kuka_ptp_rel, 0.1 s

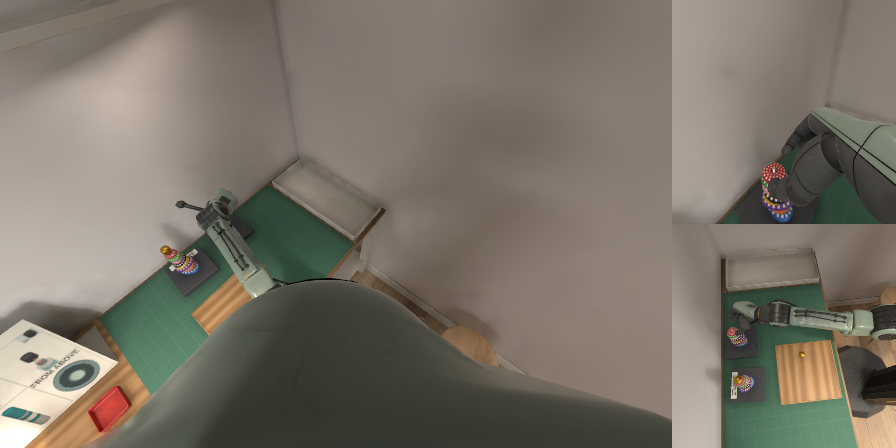R joints -33 25 73 -19 -51 75, 715 389 214, 24 54 -81, 92 -40 0, 26, tips 19 25 149, 20 88 150, 8 52 88, -13 49 78. Torso joints 816. Base. Camera 99 -9 980, 53 -7 -84, -13 -99 0

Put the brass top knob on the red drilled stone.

PTP_REL {A1 0.02, A2 -0.01, A3 0.13, A4 0.05, A5 -0.12, A6 -0.08}
GRIP(25.5)
SET_middle({middle_x 0.0, middle_y -0.3, middle_z 1.0})
